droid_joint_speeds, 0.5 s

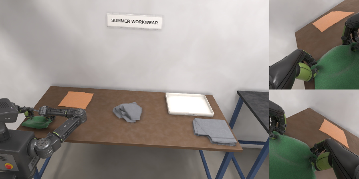R joints 96 27 -94 115 54 -77 95, 481 -7 25, 6 17 -98, 100 2 6, 3, tips 21 40 123, 30 57 125, 5 60 126, -12 52 120, -28 54 109. L joints 73 52 -67 121 55 -77 66, 485 148 26, 4 -19 -98, -100 6 -5, 6, tips 18 -41 122, 21 -63 126, 4 -61 126, -13 -54 122, -27 -55 109. Torso joints 237. Base. Camera -759 -790 1154, 85 5 -52, 8 -100 5

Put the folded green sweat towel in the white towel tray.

[0.04, 0.00, 0.04, 0.01, 0.05, -0.04, -0.01, 1.00, 0.000, 0.000, 0.000, 0.000, -0.006, -0.003, 0.000, 0.000, 0.000, 0.000, 0.000, 0.000, 0.000, 0.000, 0.000, 0.04, -0.01, 0.03, 0.01, 0.03, -0.04, 0.00, 1.00, 0.000, -0.003, -0.001, 0.000, 0.000, 0.000, 0.000, 0.002, 0.000, 0.000, 0.002, 0.000, 0.000, 0.003, 0.000, 0.000, 0.000, 0.000, 0.000]
